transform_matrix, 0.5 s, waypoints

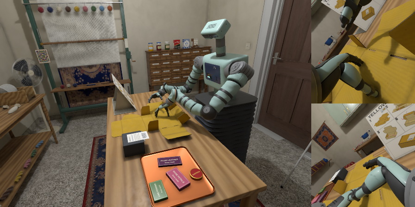R 515 -120 120, 19 97 -15, 97 -21 -12, 81, tips 12 -7 103, 17 88 105, 4 91 104. L 487 -43 13, 3 0 -100, -95 30 -2, 81, tips 13 7 104, 17 -86 105, 4 -86 105. Base. Camera 788 999 576, -22 -90 -39, -96 26 -6
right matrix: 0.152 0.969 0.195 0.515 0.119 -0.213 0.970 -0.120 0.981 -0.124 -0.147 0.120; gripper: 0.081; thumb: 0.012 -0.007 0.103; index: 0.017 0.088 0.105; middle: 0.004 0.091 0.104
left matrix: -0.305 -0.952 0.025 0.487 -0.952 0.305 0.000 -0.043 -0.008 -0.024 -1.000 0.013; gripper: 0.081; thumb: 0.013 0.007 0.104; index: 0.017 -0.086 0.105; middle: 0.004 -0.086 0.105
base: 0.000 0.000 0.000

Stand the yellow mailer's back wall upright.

right matrix: 0.393 0.919 0.030 0.609 0.359 -0.184 0.915 -0.105 0.847 -0.349 -0.402 0.116; gripper: 0.069; thumb: 0.012 0.003 0.106; index: 0.017 0.080 0.106; middle: 0.004 0.084 0.105
left matrix: -0.306 -0.952 -0.002 0.487 -0.952 0.306 0.006 -0.043 -0.005 0.003 -1.000 0.005; gripper: 0.066; thumb: 0.013 0.004 0.104; index: 0.017 -0.085 0.105; middle: 0.004 -0.081 0.107
